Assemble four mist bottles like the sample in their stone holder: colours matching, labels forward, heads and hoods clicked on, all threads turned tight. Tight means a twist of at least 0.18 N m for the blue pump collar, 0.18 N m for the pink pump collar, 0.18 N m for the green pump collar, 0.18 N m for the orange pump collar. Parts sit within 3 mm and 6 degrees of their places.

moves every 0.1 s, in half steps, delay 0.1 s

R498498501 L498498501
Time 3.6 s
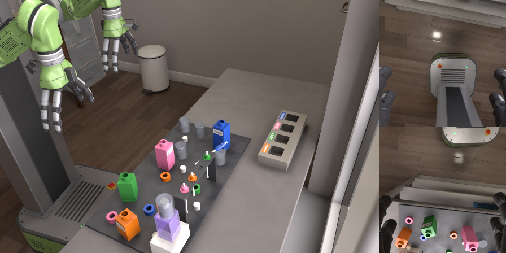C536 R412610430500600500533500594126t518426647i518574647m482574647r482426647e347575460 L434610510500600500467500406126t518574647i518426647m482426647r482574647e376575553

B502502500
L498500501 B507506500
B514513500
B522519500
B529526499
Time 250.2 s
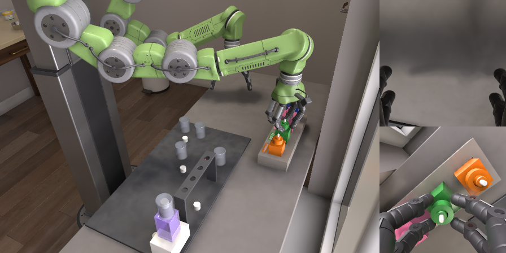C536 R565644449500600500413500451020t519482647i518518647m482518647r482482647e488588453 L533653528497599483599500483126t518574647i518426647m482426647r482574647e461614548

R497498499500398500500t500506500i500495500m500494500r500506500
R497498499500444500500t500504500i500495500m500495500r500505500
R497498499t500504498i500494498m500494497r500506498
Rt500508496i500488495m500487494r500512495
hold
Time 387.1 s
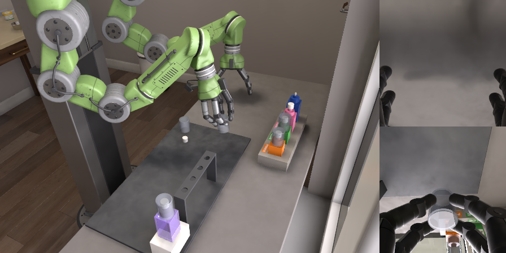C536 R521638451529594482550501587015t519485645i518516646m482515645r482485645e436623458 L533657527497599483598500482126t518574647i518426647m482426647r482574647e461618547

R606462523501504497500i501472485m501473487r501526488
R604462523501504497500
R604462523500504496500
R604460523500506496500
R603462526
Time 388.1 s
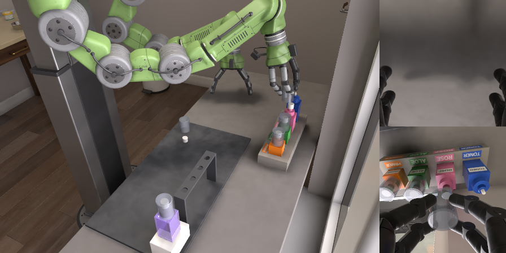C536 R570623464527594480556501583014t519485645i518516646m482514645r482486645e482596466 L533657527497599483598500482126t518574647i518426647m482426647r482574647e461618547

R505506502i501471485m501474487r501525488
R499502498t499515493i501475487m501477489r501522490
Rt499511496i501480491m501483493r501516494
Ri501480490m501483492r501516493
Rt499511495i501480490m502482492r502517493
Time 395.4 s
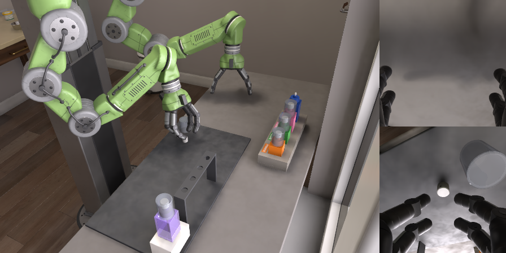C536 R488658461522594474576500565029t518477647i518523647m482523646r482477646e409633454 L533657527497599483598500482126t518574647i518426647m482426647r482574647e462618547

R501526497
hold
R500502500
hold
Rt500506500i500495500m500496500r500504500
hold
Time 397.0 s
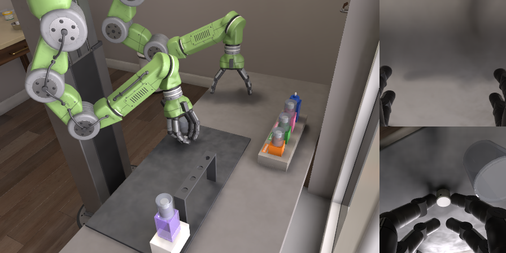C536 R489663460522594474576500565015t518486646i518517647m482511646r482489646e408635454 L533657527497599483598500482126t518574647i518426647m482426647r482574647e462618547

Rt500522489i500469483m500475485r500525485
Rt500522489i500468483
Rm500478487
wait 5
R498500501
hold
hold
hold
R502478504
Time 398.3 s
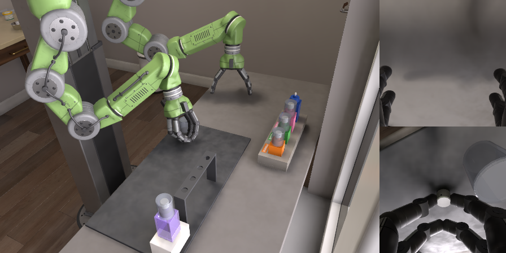C536 R489663460522594474576500565012t518488646i518516646m482505643r482495643e408635454 L533657527497599483598500482126t518574647i518426647m482426647r482574647e462618547

R511458508499498498500
R533450512
R560452512500496500500
R583454514500494500500
R594458513500494500500
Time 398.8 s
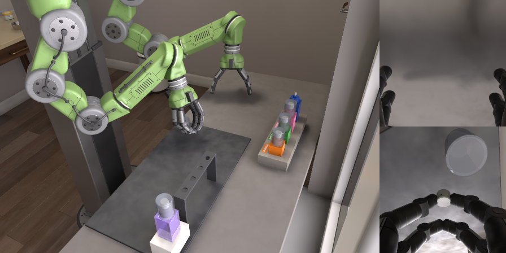C536 R496654462523594474574500567012t518488646i518516646m482505643r482495643e417631457 L533657527497599483598500482126t518574647i518426647m482426647r482574647e462618547

R599460515500492500500
R599462515502492499500
R599462515501490497500
R598464513501490497500
R600464512501490497500
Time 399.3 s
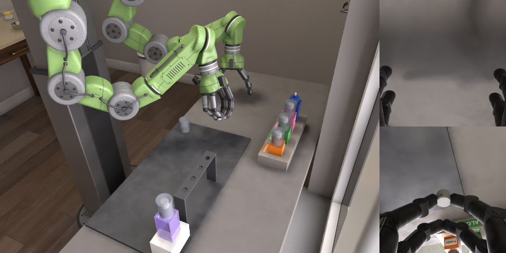C536 R521644466524594476570501571012t518488646i518516646m482505643r482495643e442624464 L533657527497599483598500482126t518574647i518426647m482426647r482574647e461618547

R601464514501490497500
R599464515501490497500
R599464515501490497500
R598462513501490497500
R598462513500492496500
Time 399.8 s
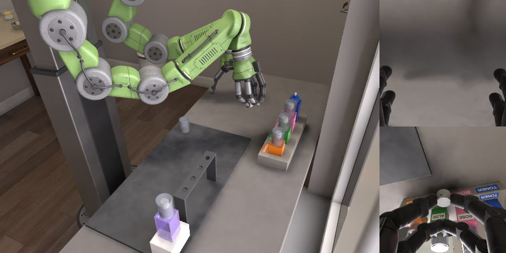C536 R548635470525594478564501577012t518488646i518516646m482505643r482495643e466613468 L533657527497599483598500482126t518574647i518426647m482426647r482574647e461618547

R599464515500492496500
R599466515501492497500
R592468514501492497500
R581476513
R559496510502496495500
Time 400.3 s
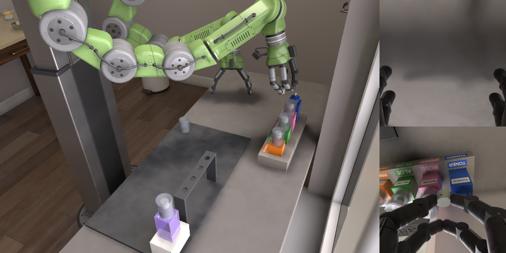C536 R574627473526594479559502581012t518488646i518516646m482505643r482495643e486594471 L533657527497599483598500482126t518574647i518426647m482426647r482574647e461618547

R539512507502496495500
R518516504
Re502482499
hold
hold
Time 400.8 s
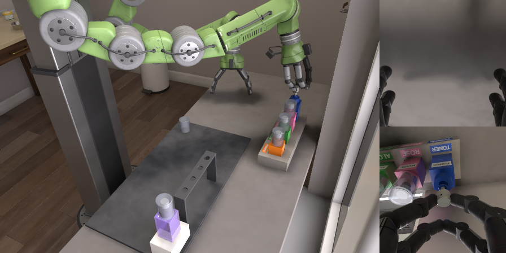C536 R583628475528594480557500582012t518488646i518516646m482505643r482495643e492586472 L533657527497599483598500482126t518574647i518426647m482426647r482574647e461618547

hold
hold
R498502496502500499500
R499504494
R499506494
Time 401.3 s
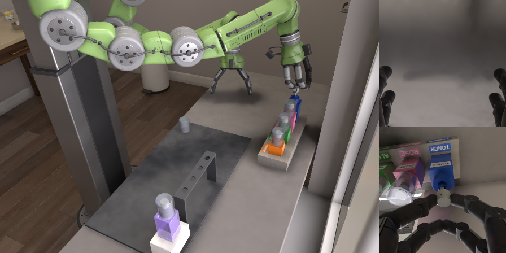C536 R583628475529594481557499582012t518488646i518516646m482505643r482495643e492586472 L533657527497598483598500482126t518574647i518426647m482426647r482574647e461618547

R498506496
R497506499
R496506500
R496508500
R496510497
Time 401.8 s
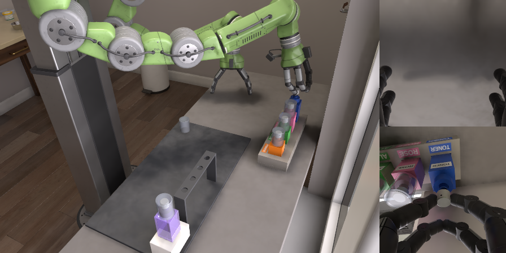C536 R584630475529594481557499582012t518488646i518516646m482505643r482495643e491587472 L533657527497599483598500482126t518574647i518426647m482426647r482574647e461618547

R496512497
R497516499
R497522499
R497526499
R496526497
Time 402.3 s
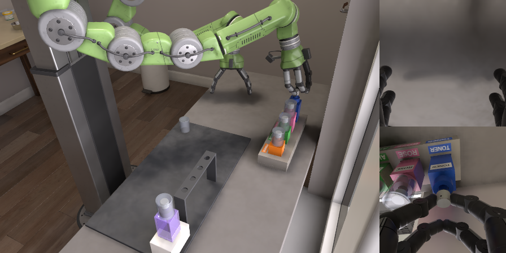C536 R584631475529594481557499582012t518488646i518515646m482505643r482495643e491588472 L532657527497599483598500482126t518574647i518426647m482426647r482574647e461618547

hold
hold
R497506499
R497498499t500516493i500476489m500483491r500517491
R497496499500498500500t500506498i500491497m500494497r500506497
R497498499500498500500t500499500i500501500m500501500r500499500
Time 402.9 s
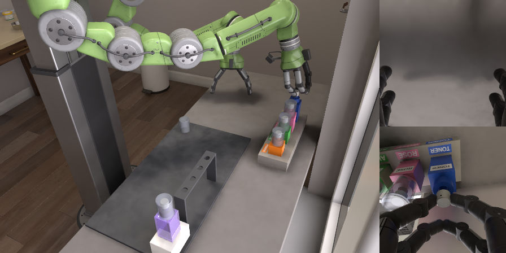C536 R584631475529594481557499582012t518487646i518515646m482505643r482495643e491588472 L533657527497599483598500482126t518574647i518426647m482426647r482574647e462618547

Rm500501500r500499500
Rt500499500i500501500m500501500r500499500
Rt500498500i500501500m500502500r500498500
Rt500494500i500505500m500508501r500492501
R496498497t500493500i500507500m500510502r500490502
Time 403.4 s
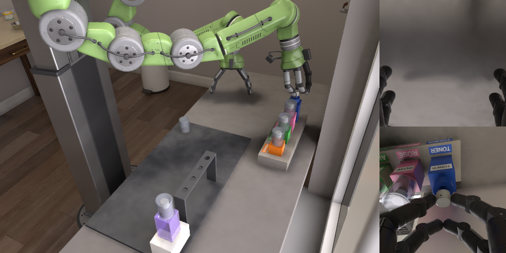C536 R584631475529594481556499583017t518485646i518518646m482508644r482492644e491588472 L533657527497599483598500482126t518574647i518426647m482426647r482574647e461618547

Rt500496500i500505500m500510502r500490502
Ri500501501m500507502r500493502e502484499
Ri500498500m500505501r500495501
Ri500498500m500503501
R497496499
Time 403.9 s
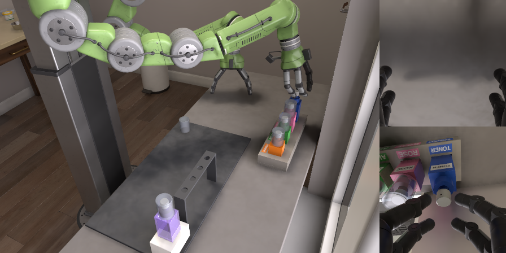C536 R584631474529594481556499583028t518479646i518523646m482519646r482480646e491587472 L533657527497599483598500482126t518574647i518426647m482426647r482574647e461618547

R494478501
R486460503t500499500m500501500r500499500
R465462506
R442478509i500501500m500501500r500499500
R417498513500502500500m500501500
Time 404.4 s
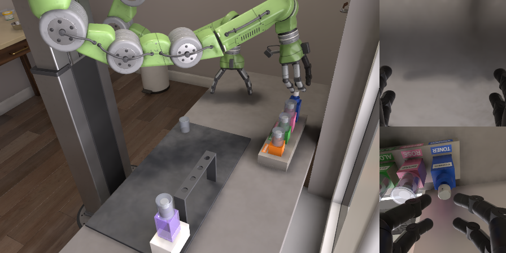C536 R581626475529594482556499583027t518478646i518522646m482521646r482478646e490588472 L533657527497598483598500482126t518574647i518426647m482426647r482574647e461618547

R400510515t500499500m500502500r500499500
R393518514499504503500
R391520511t500498500i500501500m500502500r500498500
R391520511499504503500
R390522509499504503500t500498500i500502500m500502500r500498500
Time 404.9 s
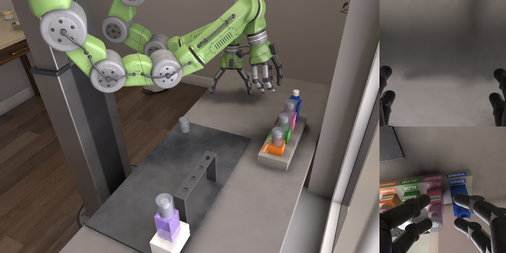C536 R557628479530594481557498582030t518477646i518523646m482523647r482477646e472605472 L533657527497598483598500482126t518574647i518426647m482426647r482574647e461618547

R391522506499504503500m500501500
R390524504499504503500i500502500m500502500r500498500
R390524504500504504500t500499500m500501500
R392524503498504505500m500501500
R392524503497504504500i500501500
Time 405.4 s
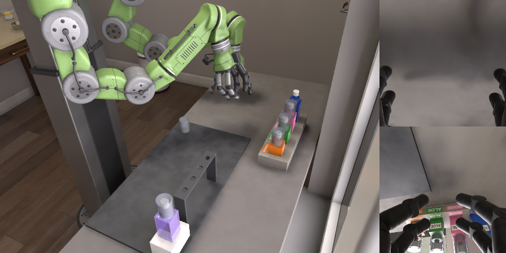C536 R529633480529594481560498580034t518475646i518525646m482526647r482474646e450616470 L533657527497598483598500482126t518574647i518426647m482426647r482574647e461618547

R391526502499504503500
R391528502499504503500
R392528499499504503500
R395532497499504503500
R402536496499504503500
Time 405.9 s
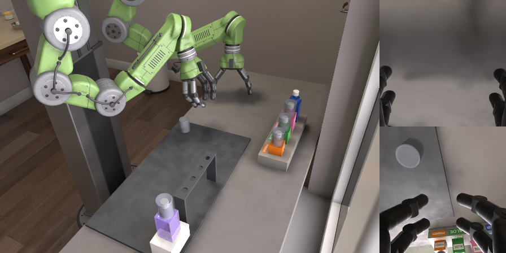C536 R501639481528594479562499579036t518474646i518526646m482526647r482474646e426621463 L533657527497598483598500482126t518574647i518426647m482426647r482574647e462618547

R422540497
R445540494499502503500
R471526497
R488510499
R497502499
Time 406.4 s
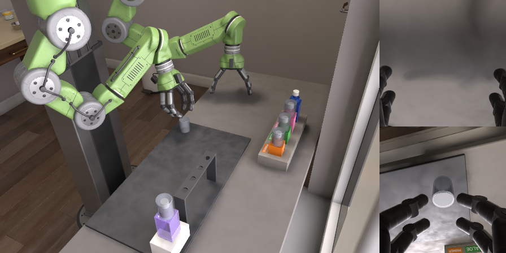C536 R484648480527594479563499577036t518474646i518526646m482526647r482474646e412627455 L533657527497599483598500482126t518574647i518426647m482426647r482574647e462618547

hold
R497502499
R500514500
R502528499e496514497
R505536497e493512495
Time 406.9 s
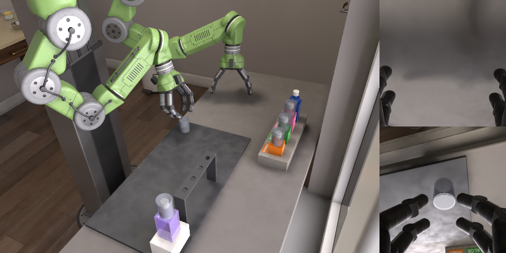C536 R484650480526594478563500577036t518474646i518526646m482526647r482474646e412627455 L533657527497599483598500482126t518574647i518426647m482426647r482574647e462618547

R504538495500498500500
R503532496
R501522497
hold
R500502500
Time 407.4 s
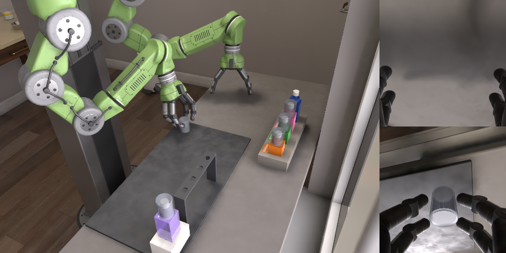C536 R486658479526594479563500578036t518474646i518526646m482526647r482474646e411631454 L533657527497599483598500482126t518574647i518426647m482426647r482574647e462618547

hold
Rt500505500i500495500m500494500r500505500
R497500499t500511500i500489500m500489500r500511500
Rt500512500i500488500m500488500r500512500
Rm500492500
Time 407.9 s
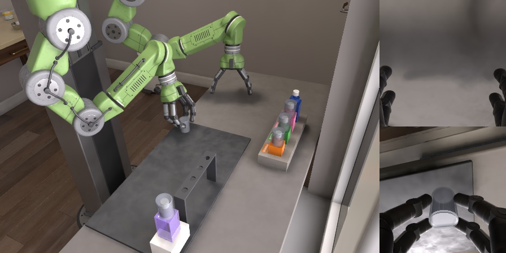C536 R486659479526594479563500578022t518481647i518520647m482519647r482480647e411631454 L533657527497599483598500482126t518574647i518426647m482426647r482574647e462618547

Rt500505497i500492496m500491496r500508496
Rt500513493i500480490m500479489r500519490
Rt500521489i500470483m500469482r500529484
Ri500472485m500471485
Rt499514494i500480491m500481492r500518493
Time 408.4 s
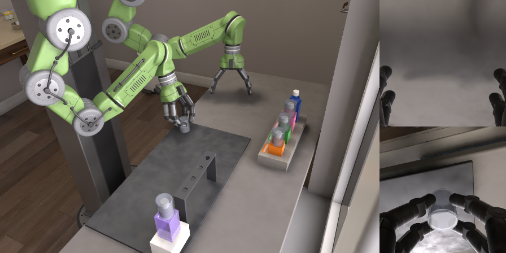C536 R486659479526594479563500578016t519484646i518516646m482514645r482486644e411632454 L533657527497599483598500482126t518574647i518426647m482426647r482574647e462618547

Rt499513494m500483493r500515494
hold
hold
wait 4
R502478504
R507458505e513470509 Le500502500
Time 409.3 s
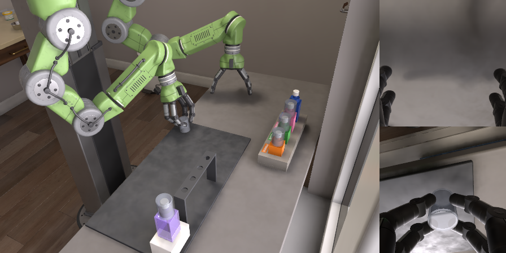C536 R486659479526594479563500578016t519484645i518516646m482515645r482485645e411632454 L533657527497599483598500482126t518574647i518426647m482426647r482574647e462618547

R530450507
R557452507
R581456506500498500500
R592456505
R598458504499496498500t499516493i501477489m501479491r501519492
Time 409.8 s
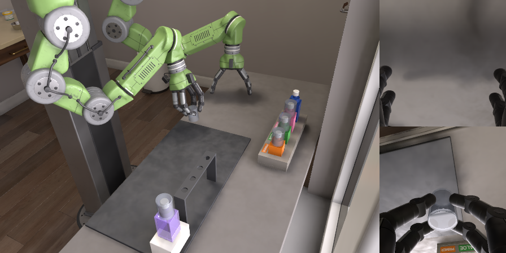C536 R497648480526594479563500578016t519484645i518516646m482515645r482485645e421624460 L533657527497599483598500482126t518574647i518426647m482426647r482574647e462618547

R600458503t499518492i501474487m501476489r501522491
R599460501t499520490i501471484m501474487r501525488
R599462501501496497500i501471484m501474487r501524488
R599462501i501471484m501474487
R601462500501496497500i501471484m501474487r501524489
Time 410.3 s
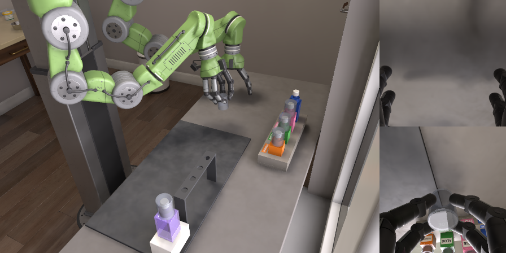C536 R523638481526594479561501579015t519485645i518516646m482514645r482486644e444617469 L533657527497599483598500482126t518574647i518426647m482426647r482574647e462618547

R600462498501496497500
R599462497
R599460497500496496500
R598460495
R600460494501496497500i501470484m501474487r501523489
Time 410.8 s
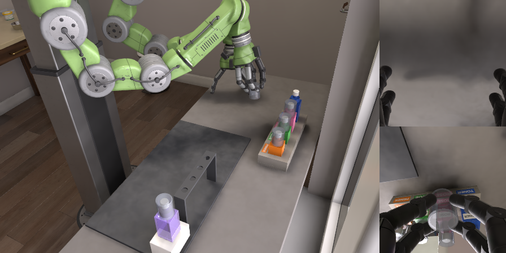C536 R549628481527594479559501581015t519485645i518516646m482514645r482486644e468605473 L533657527497599483598500482126t518574647i518426647m482426647r482574647e461618547

R597462493
R589466490i501470484m501474487r501523489
R578476490500498496500i501470484m501474487r501523489
R560494490i501470484m501474487r501523489
R539512493t499518491i500472485m500473486r500526487
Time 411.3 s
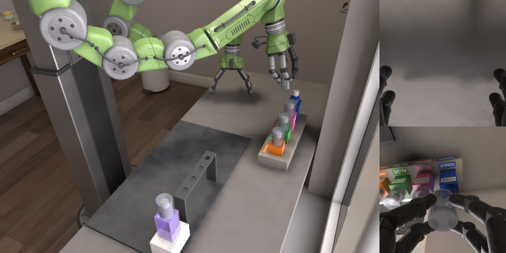C536 R574620479527594479558502582015t519485645i518516646m482514645r482486644e487588474 L533657527497599483598500482126t518574647i518426647m482426647r482574647e461618547

R519514497503498496500
hold
Rt499515493i500475488m500476489r500522490
Rt499512495i500481491m500482492r500517493
R496502500
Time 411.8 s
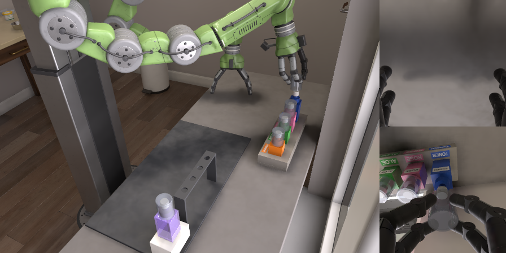C536 R579622478528594480557500582015t520485645i518516646m482514645r482486644e490586474 L533657527497599483598500482126t518574647i518426647m482426647r482574647e461618547

R495512498503498496500t499512495
R493524499504498495500
R493530499503500496500
R496526500
R497518499
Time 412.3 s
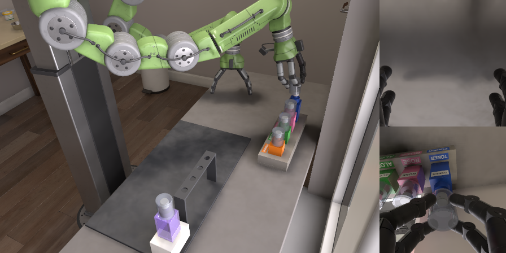C536 R579626478530594482556497583015t520485645i518516646m482515645r482486645e488591473 L533657527497599483598500482126t518574647i518426647m482426647r482574647e461618547

R497512499
R500506496
R502504495
R504504494505500504500
R503508496507500510500
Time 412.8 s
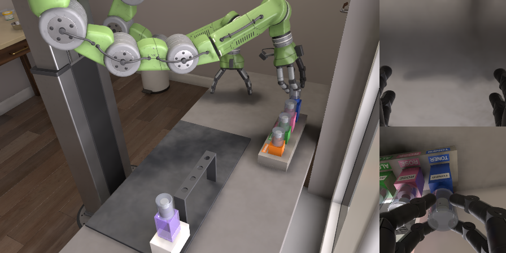C536 R579630478531593482556497583015t520485645i518516646m482515645r482486645e488592473 L533657527497598483598500482126t518574647i518426647m482426647r482574647e461618547

R503508496508500512500t499514494i500479490m500480491r500519491
R500514496507500510500t499512494i500481491m500482492r500517492
R498516496505500506500
R496518497
R496518500t499513495
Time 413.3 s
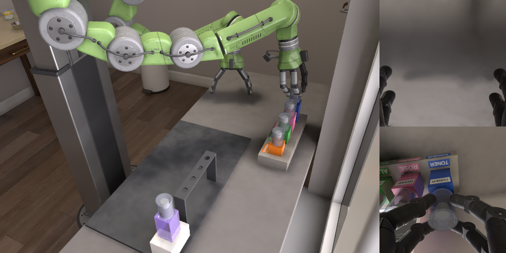C536 R580633477522597487557497582015t520485645i518516646m482514645r482486644e491587471 L533657527497599483598500482126t518574647i518426647m482426647r482574647e461618547

R496522500t499514494i500480491m500480491r500519492
R495522498t499516493i500477489m500477489r500522490
Rt499518492i500474487m500474487r500524488
Rt499519491i500472486m500473486r500526487
Rt499518492
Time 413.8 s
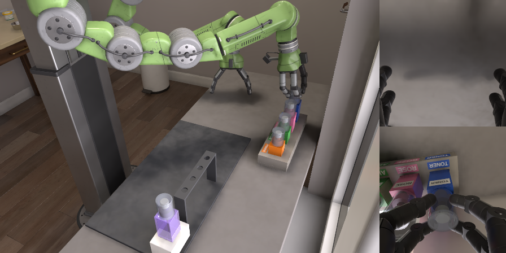C536 R580634477523596488557496582015t520485645i518516645m482514645r482486644e491587471 L532657527497599483598500482126t518574647i518426647m482426647r482574647e462618547

R495518498
R495506498
R496496500r500525488
R496494500t499511495i500480491m500482491r500517492
R496494500500498500500t499499500i500496498m500498499r500501500
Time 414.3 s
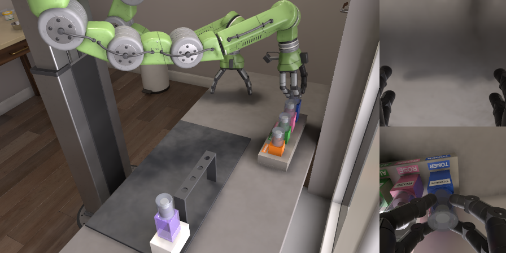C536 R580634478522597488557497582014t520486645i518516645m482514645r482486644e491587471 L533658527497598483598500482126t518574647i518426647m482426647r482574647e462619547

Rt499490502i500508501m500510502r500490502
Rt499489502i500510502m500512502r500488503
Rt499490501i500511501m500512501r500489502
Rt499496501i500505501m500506501r500495501
Rt499500500i500501500m500501500r500499500
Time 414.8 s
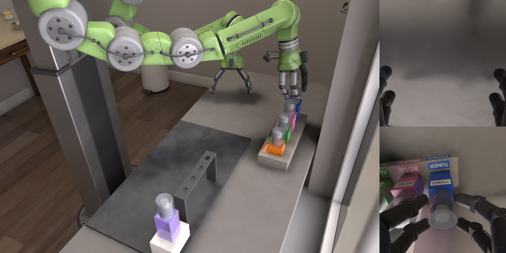C536 R580634478522597488556497583037t519473647i518526647m482526647r482474647e491587471 L533657527497599483598500482126t518574647i518426647m482426647r482574647e461618547

Rt500502500
Rr500501500
hold
R496498497
hold
R496498497
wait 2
R495468498
R493440499499500498500t500497500i500502500m500502500r500498500
